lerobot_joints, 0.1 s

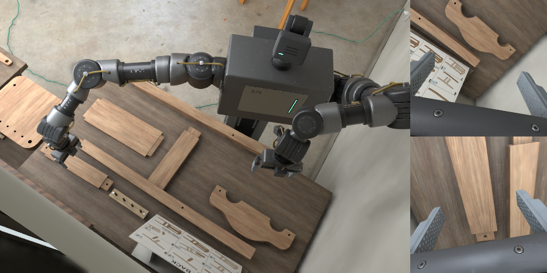R joints 79 84 -111 64 -60 13 3, 309 -758 139, 0 0 -100, -94 33 0, 96. L joints 145 4 -110 111 -53 45 -157, 387 17 520, 0 0 -100, 0 100 0, 110. Torso joints 869. Base. Camera 772 -229 1551, -42 1 -91, -13 99 7
{"right_j1.pos": 78.9, "right_j2.pos": 83.7, "right_j3.pos": -111.0, "right_j4.pos": 63.9, "right_j5.pos": -60.4, "right_j6.pos": 12.5, "right_j7.pos": 2.8, "right_grip.pos": 87, "left_j1.pos": 145.0, "left_j2.pos": 3.9, "left_j3.pos": -109.5, "left_j4.pos": 111.1, "left_j5.pos": -52.8, "left_j6.pos": 45.4, "left_j7.pos": -156.9, "left_grip.pos": 100, "t1.pos": 868.9, "forward.pos": 0.0, "left.pos": 0.0, "turn_left.pos": 0.0}

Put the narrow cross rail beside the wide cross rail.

{"right_j1.pos": 80.1, "right_j2.pos": 82.5, "right_j3.pos": -112.9, "right_j4.pos": 60.0, "right_j5.pos": -60.2, "right_j6.pos": 14.4, "right_j7.pos": 3.2, "right_grip.pos": 87, "left_j1.pos": 145.1, "left_j2.pos": 4.0, "left_j3.pos": -109.4, "left_j4.pos": 111.3, "left_j5.pos": -52.8, "left_j6.pos": 45.4, "left_j7.pos": -156.8, "left_grip.pos": 100, "t1.pos": 868.9, "forward.pos": 0.0, "left.pos": 0.0, "turn_left.pos": 0.0}
